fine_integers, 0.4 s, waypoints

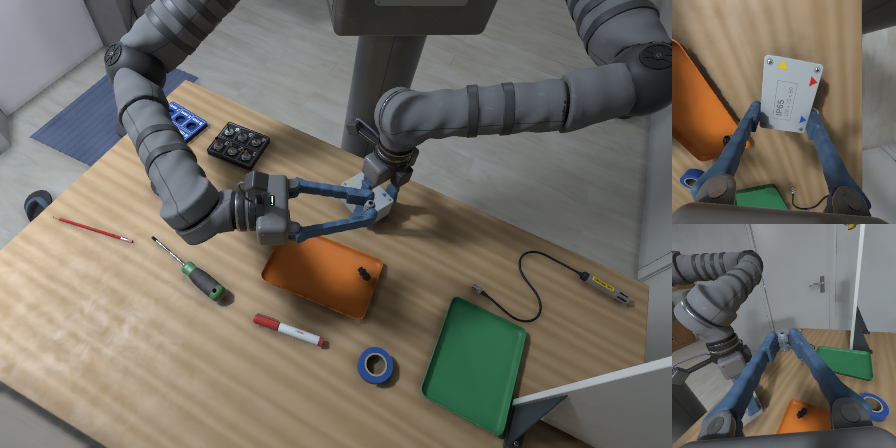R 479 -165 1011, 8 100 2, 100 -8 -1, 16. L 349 -83 815, 0 0 -100, -47 89 0, 69. Camera 791 -312 1517, -49 16 -86, 16 98 10
47942,-16495,101072,-12617,-11490,-12731,1586,34859,-8339,81493,-7524,30480,-10,6871

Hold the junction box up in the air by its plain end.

47960,-16479,101058,-12620,-11490,-12729,1302,35621,-7887,86466,-8699,30234,-1499,5888
